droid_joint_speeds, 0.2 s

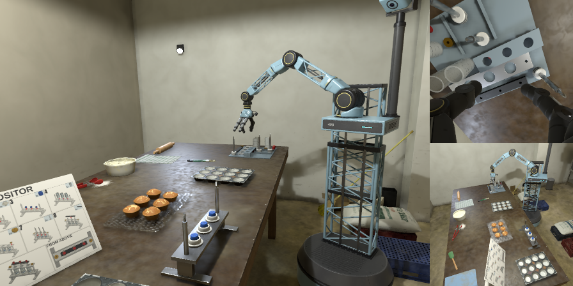R joints 97 52 11 78 -11 51 -81, 61 -803 202, 0 0 -100, 100 -4 0, 65, tips 0 -45 176, 30 124 157, 0 43 178, -30 125 157. Torso joints 721. Base. Camera 1858 662 566, -68 -71 -20, -71 70 -3

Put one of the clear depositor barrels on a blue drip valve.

[0.11, 0.09, -0.13, -0.08, 0.12, -0.03, 0.23, 0.57, 0.000, 0.000, 0.000, 0.000, 0.000, 0.000, 0.000, 0.000, 0.000, 0.000, 0.000, 0.000, 0.000, 0.000, 0.000, 0.00]
